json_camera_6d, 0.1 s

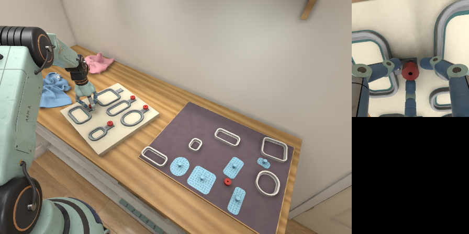R -459 -64 979, -5 69 72, 98 -9 15, 36, tips 0 -26 146, 23 13 146, -23 14 146. Base. Camera 1551, 4 -69 -72
{"arm": {"position": [-0.459, -0.064, 0.979], "rotation": [-0.167, -0.716, 0.678, 0.985, -0.088, 0.150], "gripper": 0.036, "thumb": [0.000, -0.026, 0.146], "index": [0.023, 0.013, 0.146], "middle": [-0.023, 0.014, 0.146]}, "base": [0.000, 0.000, 0.000]}

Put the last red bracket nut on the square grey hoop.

{"arm": {"position": [-0.458, -0.071, 0.972], "rotation": [-0.167, -0.716, 0.678, 0.985, -0.088, 0.150], "gripper": 0.037, "thumb": [0.000, -0.026, 0.146], "index": [0.024, 0.013, 0.146], "middle": [-0.023, 0.014, 0.146]}, "base": [0.000, 0.000, 0.000]}
